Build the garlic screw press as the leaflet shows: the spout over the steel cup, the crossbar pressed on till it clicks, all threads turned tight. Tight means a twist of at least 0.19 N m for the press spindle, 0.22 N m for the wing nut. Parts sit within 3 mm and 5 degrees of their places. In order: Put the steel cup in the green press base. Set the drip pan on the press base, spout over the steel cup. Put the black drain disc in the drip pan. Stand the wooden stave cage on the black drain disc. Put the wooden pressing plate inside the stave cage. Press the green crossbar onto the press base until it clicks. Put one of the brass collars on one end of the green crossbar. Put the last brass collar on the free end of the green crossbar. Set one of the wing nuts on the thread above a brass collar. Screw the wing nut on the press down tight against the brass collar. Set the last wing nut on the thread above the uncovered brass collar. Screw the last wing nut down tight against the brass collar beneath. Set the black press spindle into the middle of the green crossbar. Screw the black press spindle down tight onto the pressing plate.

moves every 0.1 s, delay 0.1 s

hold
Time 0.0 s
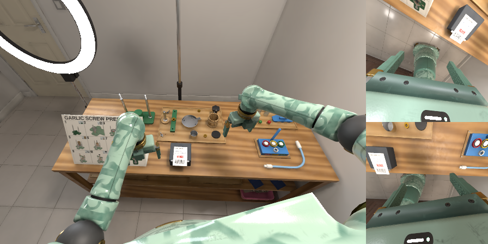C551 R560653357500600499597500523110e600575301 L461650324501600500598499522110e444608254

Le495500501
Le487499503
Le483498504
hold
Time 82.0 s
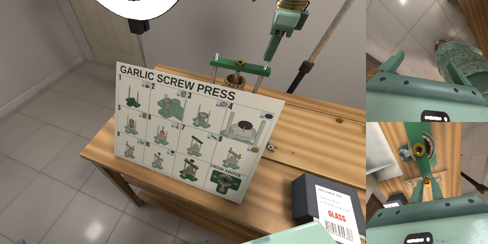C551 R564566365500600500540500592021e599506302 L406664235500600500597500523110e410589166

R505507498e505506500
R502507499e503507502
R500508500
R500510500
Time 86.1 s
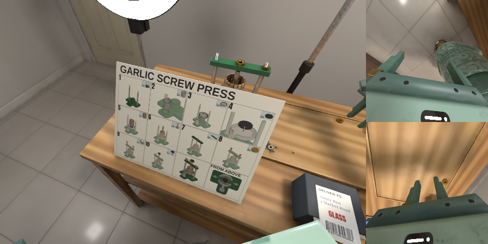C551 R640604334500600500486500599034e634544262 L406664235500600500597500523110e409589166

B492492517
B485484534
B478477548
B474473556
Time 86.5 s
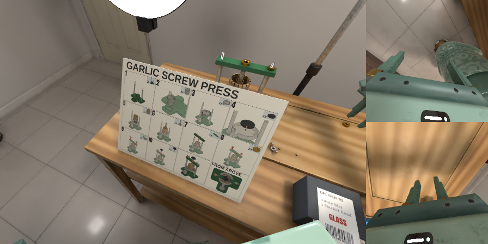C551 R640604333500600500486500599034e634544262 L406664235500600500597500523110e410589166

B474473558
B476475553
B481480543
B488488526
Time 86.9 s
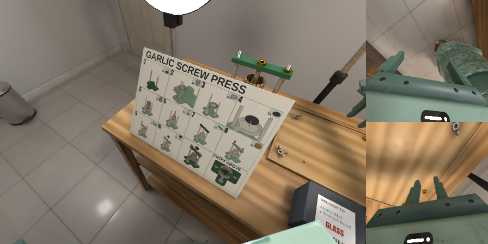C551 R640604334500600500486500599034e634544262 L405664235500600500597500523110e409589166

hold
hold
hold
hold
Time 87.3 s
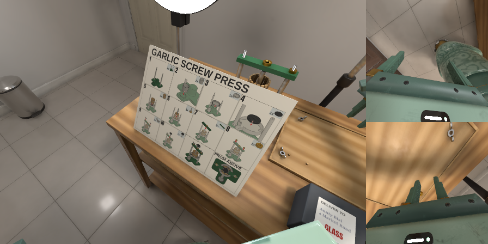C551 R640604333500600500486500599034e634544262 L406664235500600500597500523110e410589165

hold
hold
hold
R507501497500496500500
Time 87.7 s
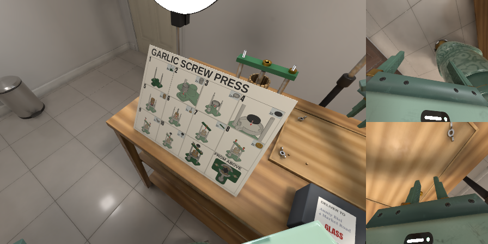C551 R640604334500600500486500599034e634544262 L406664235500600500597500523110e410589166

R514504494500491500500
R520506491500487500500
R524507489500485500500
R527507489500484500500
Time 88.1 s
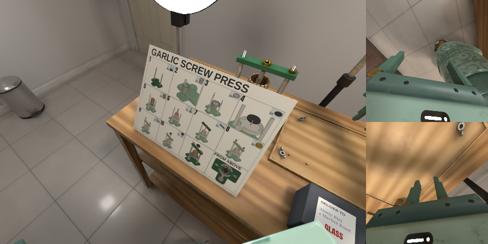C551 R649606330500600500467500594034e634546260 L406664235500600500597500523110e410589166

R527507489500484499500
R526507489500484499500
R525507490500485499500
R522506491500487500500
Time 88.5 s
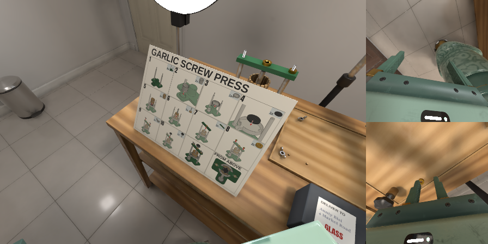C551 R659609326500600500449500586034e634549258 L406664235500600500597500523110e410589166

R518505493500489500500
R514503495500491499500
R510502496500494499500
R505501497500497500500
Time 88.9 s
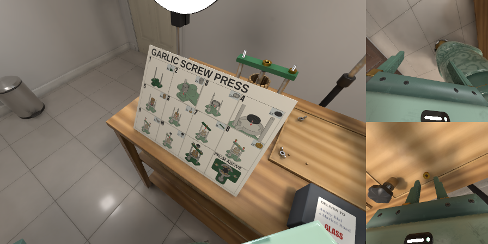C551 R665611323500600500437500578034e634549258 L406664235500600500597500523110e410589166

hold
hold
R500499500
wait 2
R501499500e498509500
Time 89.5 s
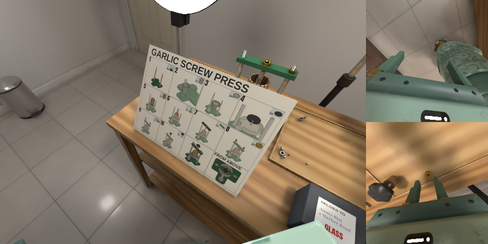C551 R665611323500600500437500578034e634550258 L406664235500600500597500523110e410589166

Re497515501
Re496516500
Re495517501
hold
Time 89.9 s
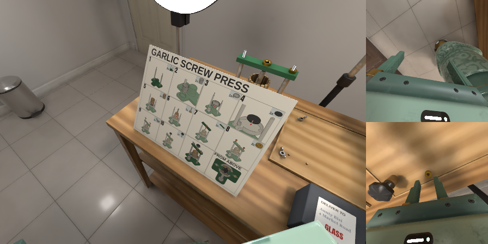C551 R665611323500600500437500578034e633556259 L406664235500600500597500523110e410589166

hold
R500500499500500499500
hold
hold
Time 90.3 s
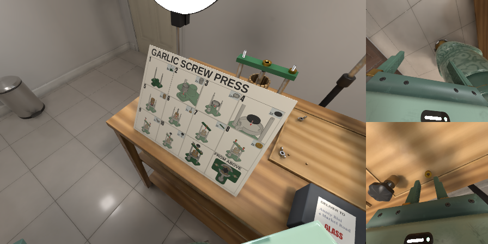C551 R665611323501600500437500578034e632557258 L406664235500600500597500523110e410589166

R500499500
R500503501
R500512502e498505503
R499520502e497509504
R499523502
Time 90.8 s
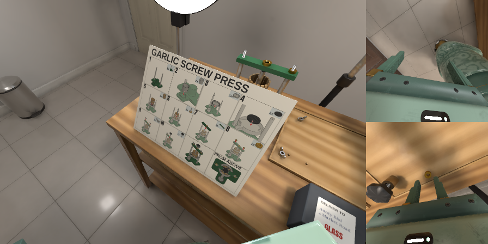C551 R665614323501600500437501578034e632559259 L406664235500600500597500523110e410589166

R500522501
R500517500
R500511500
R500505500
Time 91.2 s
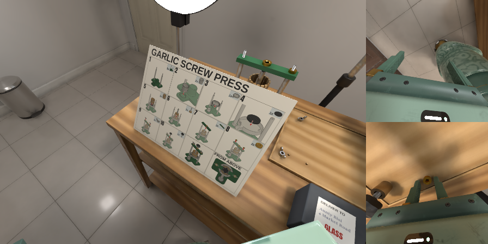C551 R665623324500600500437501578034e630562261 L405664235500600500597500523110e410589166

hold
hold
R500500500500500500466
hold
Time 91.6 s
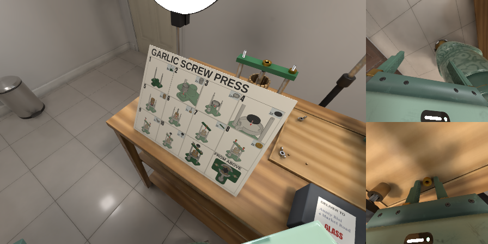C551 R665624324500600500437500578021e630562261 L406664235500600500597500523110e410589166

hold
hold
R500498500
R498490500
R496481501
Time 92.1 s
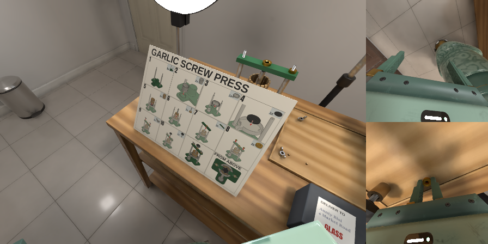C551 R665622324501600500437500578020e631562260 L405664235500600500597500523110e409589166

R489479503
R481482507
R470489512
R460494515
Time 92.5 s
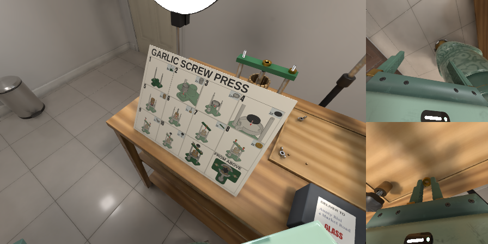C551 R655615328501600500437501578020e632559259 L405664235500600500597500523110e409589166

R456496516
R457497516
R462497515
R468498512
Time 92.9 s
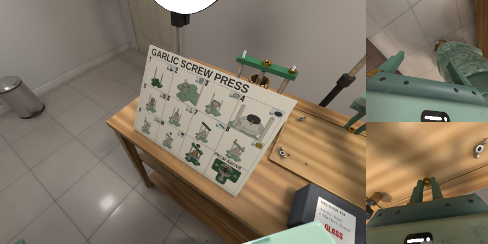C551 R640614334501600500437501578020e632555262 L406664235500600500597500523110e410589166

R474498510
R481498507
R490498504500500501500
R496499502
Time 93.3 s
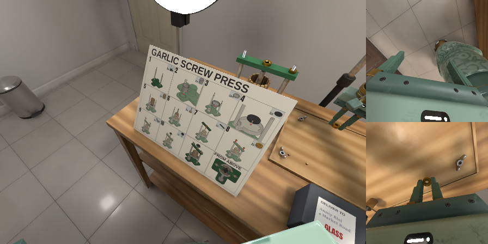C551 R631613337500600500437501578020e632552265 L406664235500600500597500523110e410589166

hold
hold
hold
B503503494
B510510482
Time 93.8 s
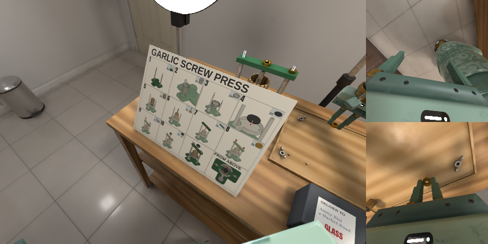C551 R631613337500600500437500578020e632552265 L405664235500600500597500523110e409589166

B518517467
B525523455
B529525450
B530526448
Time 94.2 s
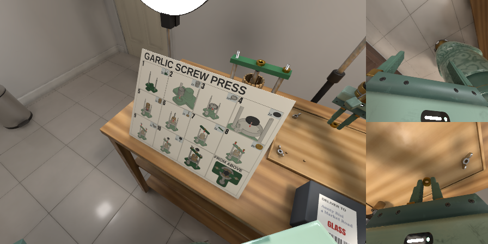C551 R631613337500600500437500578020e632552265 L406664235500600500597500523110e410589166

B528524452
B522520461
B514513474
B506506488
